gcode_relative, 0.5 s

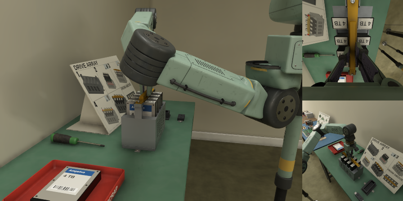R 596 -169 184, 0 0 -100, -100 0 0, 13. Base. Camera 406 682 385, 19 -95 -27, -98 -20 1

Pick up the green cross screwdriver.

G91 G1 X0.0 Y0.0 Z0.0 A0.0 B0.0 C0.0 S51.6
